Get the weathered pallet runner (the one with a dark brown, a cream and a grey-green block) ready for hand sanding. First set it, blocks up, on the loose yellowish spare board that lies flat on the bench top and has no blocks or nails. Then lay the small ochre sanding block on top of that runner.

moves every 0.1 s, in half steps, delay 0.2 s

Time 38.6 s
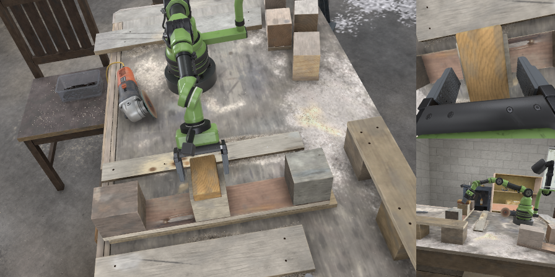C547 R467691400505588453401500489094

R500416507
R496396524
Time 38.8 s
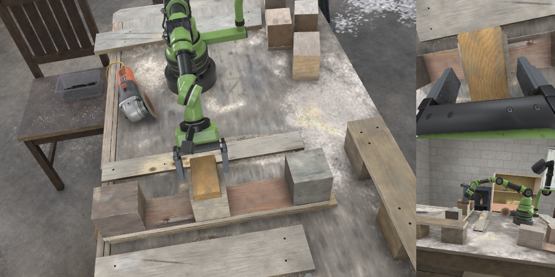C547 R467688400506588453401500489094

R494394542
R492406557
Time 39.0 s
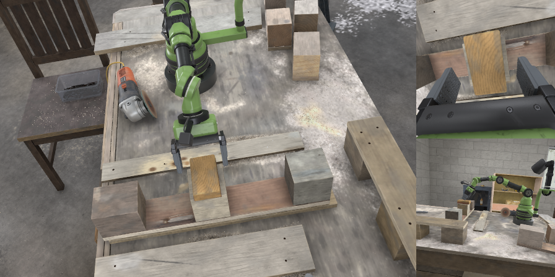C547 R466678402506588453401500489094

R492424559
R493448551
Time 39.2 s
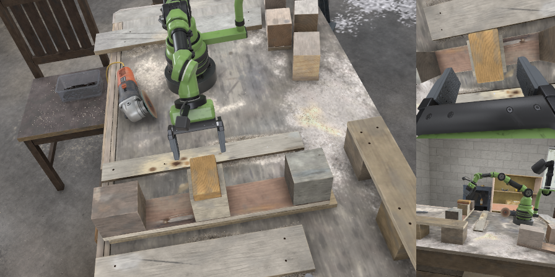C547 R466672405506588453401500489094

R497468538502500501500
R497484522
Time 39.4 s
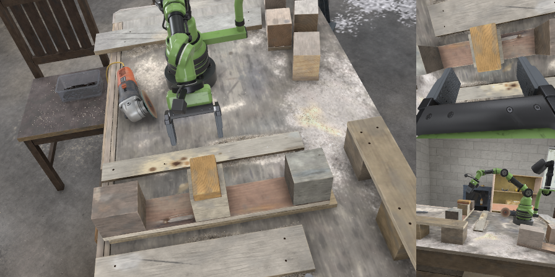C547 R465667410506588453401500489094

hold
hold
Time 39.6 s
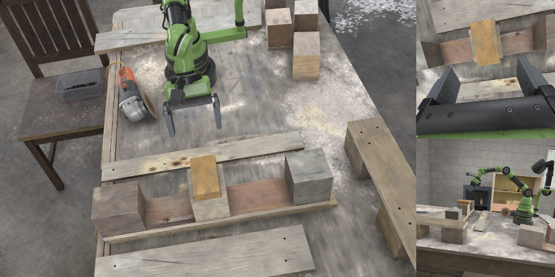C547 R465665412505588453401500489094

hold
hold
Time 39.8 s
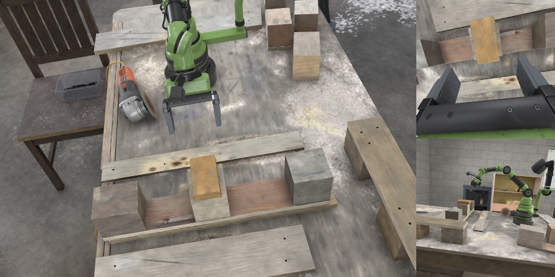C547 R465665413505588453401500489094

hold
hold
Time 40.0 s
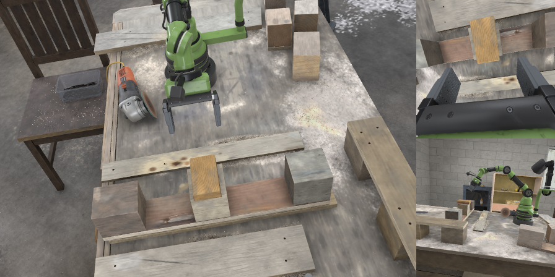C547 R465665413505588453401500489094

hold
hold
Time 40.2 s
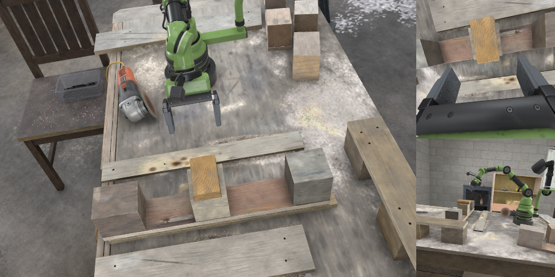C547 R465665413505588453401500489094

hold
hold
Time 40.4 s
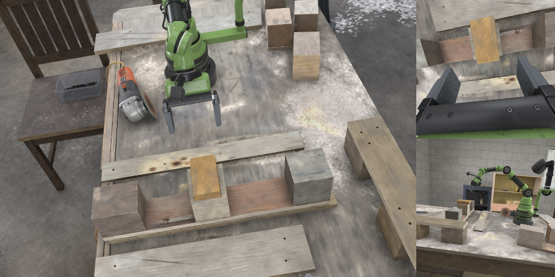C547 R465665413505588453401500489094

hold
hold
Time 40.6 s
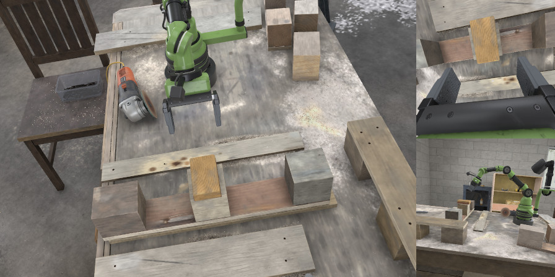C547 R465665413505588453401500489094

done
